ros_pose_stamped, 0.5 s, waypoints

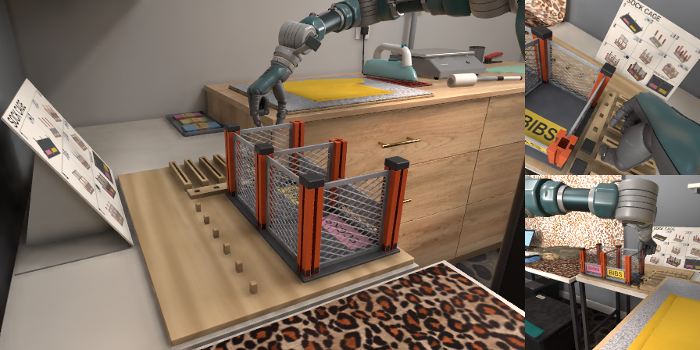R 525 -382 157, 1 20 -98, 99 -11 -2, 19, tips 15 23 124, 15 70 125, 7 43 74, -10 40 66, -21 39 60. Base. Camera 1011 380 401, -48 -79 -39, -85 52 -1
pose: {position: {x: 0.5246, y: -0.3816, z: 0.1567}, orientation: {x: -0.743, y: -0.662, z: -0.069, w: 0.072}}
gripper: {position: 0.0186}
thumb: {thumb_x: 0.0150, thumb_y: 0.0231, thumb_z: 0.1241}
index: {index_x: 0.0152, index_y: 0.0701, index_z: 0.1250}
middle: {middle_x: 0.0067, middle_y: 0.0433, middle_z: 0.0736}
ring: {ring_x: -0.0099, ring_y: 0.0403, ring_z: 0.0662}
little: {little_x: -0.0215, little_y: 0.0389, little_z: 0.0597}
base: {forward: 0.0000, left: 0.0000, turn_left: 0.000}

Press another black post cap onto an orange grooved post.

pose: {position: {x: 0.5239, y: -0.3800, z: 0.0674}, orientation: {x: -0.744, y: -0.661, z: -0.069, w: 0.070}}
gripper: {position: 0.0189}
thumb: {thumb_x: 0.0149, thumb_y: 0.0233, thumb_z: 0.1242}
index: {index_x: 0.0155, index_y: 0.0692, index_z: 0.1250}
middle: {middle_x: 0.0066, middle_y: 0.0434, middle_z: 0.0733}
ring: {ring_x: -0.0099, ring_y: 0.0403, ring_z: 0.0663}
little: {little_x: -0.0212, little_y: 0.0389, little_z: 0.0598}
